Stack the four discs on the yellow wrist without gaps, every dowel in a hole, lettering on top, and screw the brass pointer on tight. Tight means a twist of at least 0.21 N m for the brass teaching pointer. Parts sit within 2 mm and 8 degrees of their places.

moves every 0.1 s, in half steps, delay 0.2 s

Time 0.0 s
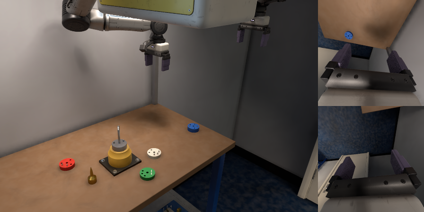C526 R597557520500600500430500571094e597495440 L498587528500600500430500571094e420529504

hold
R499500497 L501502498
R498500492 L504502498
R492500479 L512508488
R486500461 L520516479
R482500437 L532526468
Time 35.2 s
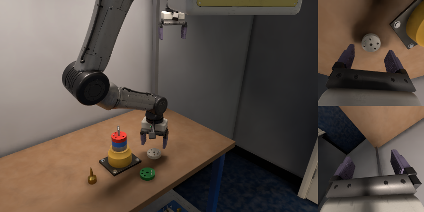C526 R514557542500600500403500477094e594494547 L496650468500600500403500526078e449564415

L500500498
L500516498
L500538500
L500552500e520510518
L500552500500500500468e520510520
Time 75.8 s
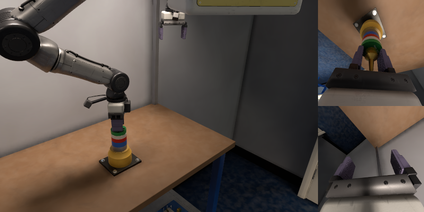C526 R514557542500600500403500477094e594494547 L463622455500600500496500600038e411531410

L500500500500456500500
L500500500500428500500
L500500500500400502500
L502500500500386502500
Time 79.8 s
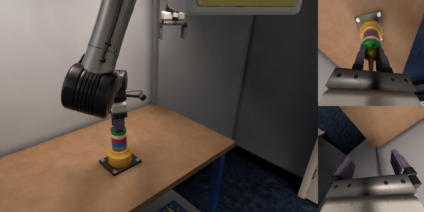C526 R514557541500600500403500477094e594494547 L463622455500600500522500402030e460553377

L502500500500618500500
L502500500500618498500
L502500500498616498500
L500500500498616500500
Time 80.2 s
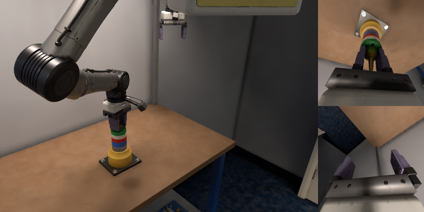C526 R514557542500600500403500477094e594494547 L463622455500600500438500422030e436545384

L500500500500618500500
L500500500500618500500
L500500500500618500500
L500500500500616500500
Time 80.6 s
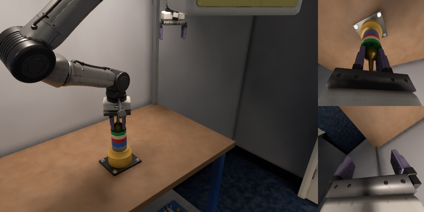C526 R514557542500600500403500477094e594494547 L463622455500600500400500499030e422539395

L500500500500616500500
L500500500500618500500
L500500500500618500500
L500500500500618500500
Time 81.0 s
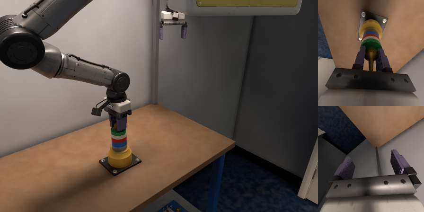C526 R514557542500600500403500477094e594494547 L463622455500600500436500577030e414534405

L500500500500612500500
L500500500500598500500
L498500500500574500510
L498500500500538500508
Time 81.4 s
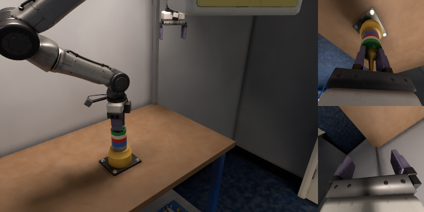C526 R514557542500600500403500477094e594494547 L463623455500600500518500598030e410531413

L500500500500498500500
L500500500500446500500
L500500500500404500500
L500502500500386500500
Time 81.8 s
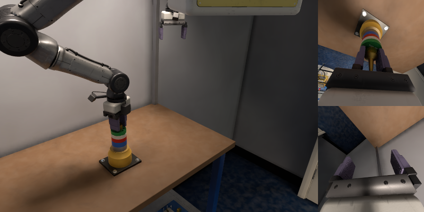C526 R514557542500600500403500477094e594494547 L463623455500600500547500588035e408530415

L500500500500384500500
L500500500500384500500
L500500500500382500500
L500500500500382500500
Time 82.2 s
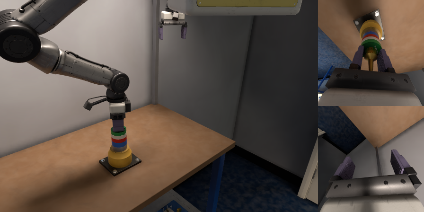C526 R514557542500600500403500477094e594494547 L463623455500600500470500596038e412532409

L502500500500384500500
L502500500500384500500
L500500500500384500500
L500500500500382502500
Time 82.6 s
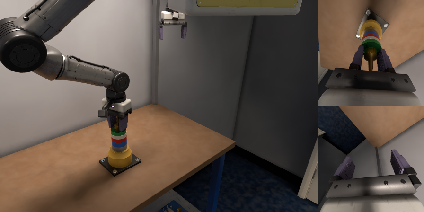C526 R514557542500600500403500477094e594494547 L463623455500600500407500537038e417536400

L500502500500382502500
L502502500500384500500
L500500500500384500500
L500500500500384500500e584532457
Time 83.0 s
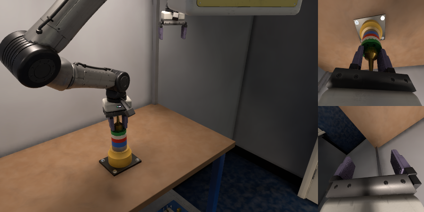C526 R514557542500600500403500477094e594494547 L463623455500600500413500451038e428542389

L500500500500382500500
L500500502500382502500
L502500500500384502500
L502500500500384500500e618532489
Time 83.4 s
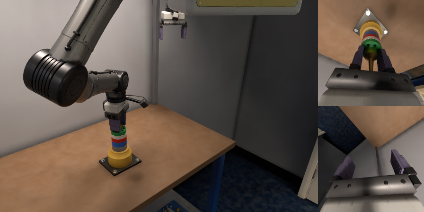C526 R514557542500600500403500477094e594494547 L462623455501600500483500402038e447549379

L500500502500384500500
L500500502500384502500
L502500502500384502500e628522527
L502500502500384502500
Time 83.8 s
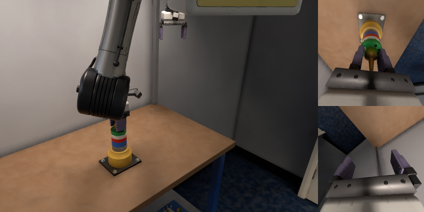C526 R514557542500600500403500477094e594494547 L462622455501600500565499424038e473556376

L498500502500392502481e612514547
L502502502500428500500
L500500502500470500500
L498498502500492502500
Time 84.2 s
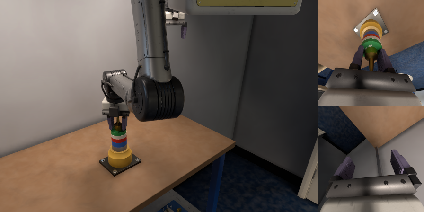C526 R514557542500600500403500477094e594494547 L463623455500600500600500501038e500560384

hold
hold
hold
hold
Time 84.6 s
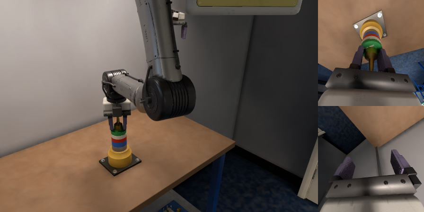C526 R514557542500600500403500477094e594494547 L463623455500600500599500515035e505561386

hold
L500500500500530500500e494500498
L500500500500562500500
L500500502500586500500
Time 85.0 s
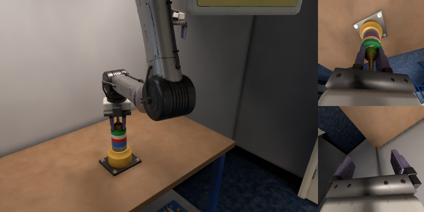C526 R514557542500600500403500477094e594494547 L463623455500600500599500515030e504561386

L500500502500600500500
L500500502500606500500e386484463
L500500502500608500500
L500500502500608500500
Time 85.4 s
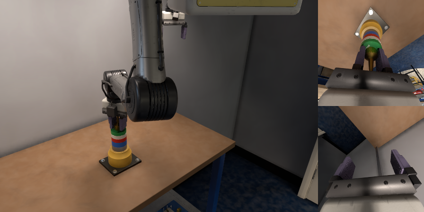C526 R514557541500600500403500477094e594494547 L463623455500600500590500457030e491559380

L500500502500608500500e380474495
L500500502500608498500
L500500500500606498500
L500500500500606500500
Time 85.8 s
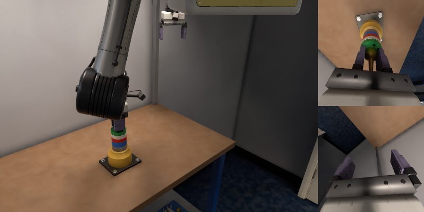C526 R514557541500600500403500477094e594494547 L463623455500600500530500405030e466554376

L500500500500608500500e396466535
L500500500500608500500
L500500500500608500500
L500500500500608500500
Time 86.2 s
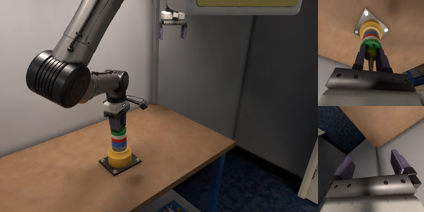C526 R514557542500600500403500477094e594494547 L463623455500600500451500413030e443548381

L500500500500608500500
L500500500500608500500
L500500500500608500500
L500500500500606500500
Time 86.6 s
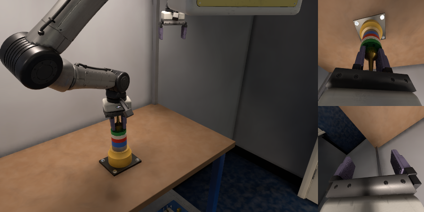C526 R514557542500600500403500477094e594494547 L463623455500600500403500476030e426541391

L500500500500606500500
L500500500500608500500
L500500500500610500500
L500500500500608500500
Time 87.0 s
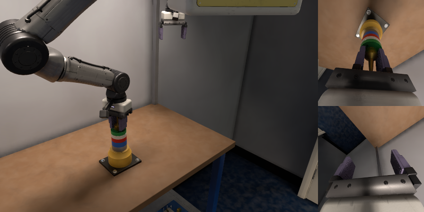C526 R514557542500600500403500477094e594494547 L463623455500600500415500553030e417536401

L500500500500608500500
L502500502500602500500
L502500500500594500500
L500500500500584500500
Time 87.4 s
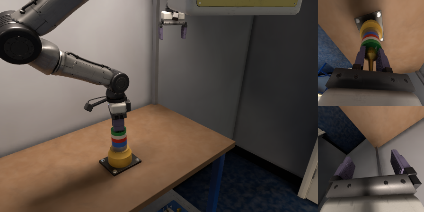C526 R514557542500600500403500477094e594494547 L462623455500600500481500598030e412532409

L500500500500570500500
L500500500500554500500
L500500500500542500500
L500500500500524500500
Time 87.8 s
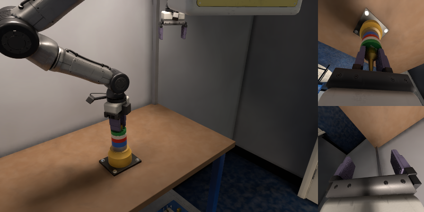C526 R514557542500600500403500477094e594494547 L463623455500600500541500591029e409530414

L500500500500508500500
hold
hold
L500500500500502500512
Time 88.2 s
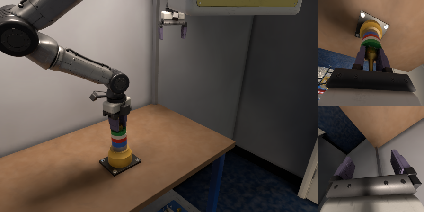C526 R514557542500600500403500477094e594494547 L463623455500600500558500582030e409530415

hold
hold
hold
hold
hold
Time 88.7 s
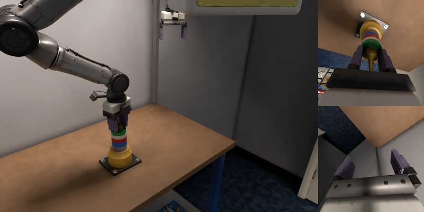C526 R514557542500600500403500477094e594494547 L463623455500600500558500581042e409530415

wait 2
L500496500500500500528
L500488500
L500468500
L500448500
L500430500
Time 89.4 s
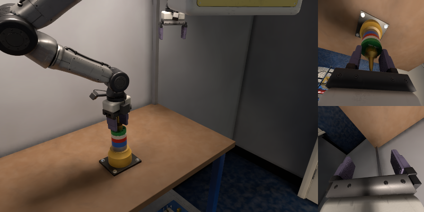C526 R514557542500600500403500477094e594494547 L463621455500600500558500581051e408529415

L500418500
L500412500
L500412500
L500424500
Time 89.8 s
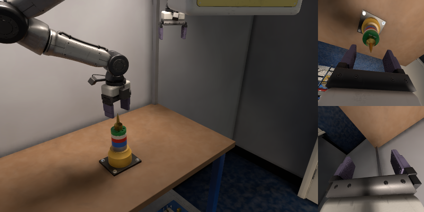C526 R514557542500600500403500477094e594494547 L463607455500600500558500581070e404521415

L500440500
L500462500
L500480500
hold
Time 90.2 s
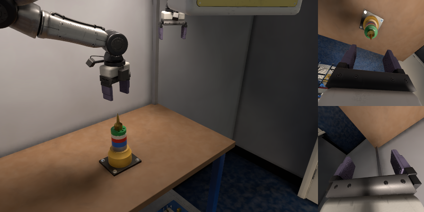C526 R514557542500600500403500477094e594494547 L463589455500600500559500581070e400512414

hold
hold
hold
hold
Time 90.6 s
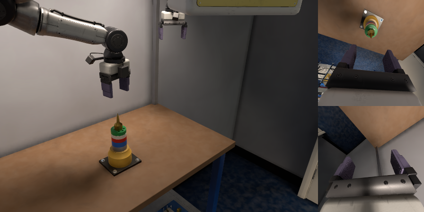C526 R514557542500600500403500477094e594494547 L463588455500600500558500581070e399511414

hold
hold
hold
hold
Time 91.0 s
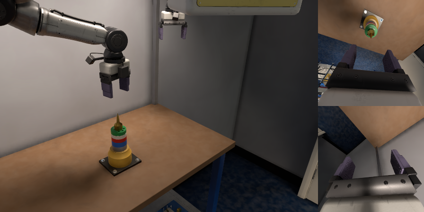C526 R514557542500600500403500477094e594494547 L463588455500600500558500581070e399511414

hold
hold
hold
hold
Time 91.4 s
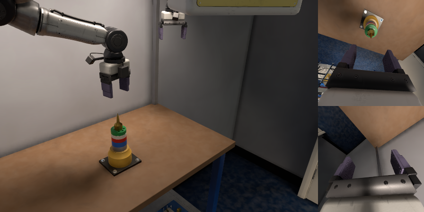C526 R514557542500600500403500477094e594494547 L463588455500600500558500581070e399511414

done
